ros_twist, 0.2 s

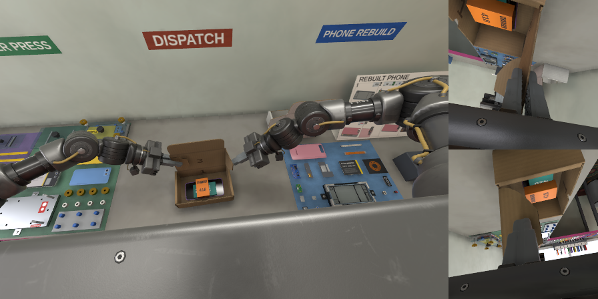R 389 -75 157, -3 70 -71, -100 -4 0, 0. L 412 135 146, 0 -82 -57, 100 3 -4, 6. Base. Head -6 60. Camera 116 -7 730, 50 -5 -87, -10 -100 0

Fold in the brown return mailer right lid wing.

right_twist: {linear: {x: -0.019, y: 0.067, z: -0.002}, angular: {x: 0.00, y: 0.00, z: 0.00}}
right_gripper: {position: 0.000}
left_twist: {linear: {x: 0.000, y: 0.000, z: 0.000}, angular: {x: 0.00, y: 0.00, z: 0.00}}
left_gripper: {position: 0.000}
cmd_vel: {linear: {x: 0.000, y: 0.000}, angular: {z: 0.00}}
head: {pan: 0.00, tilt: 0.00}
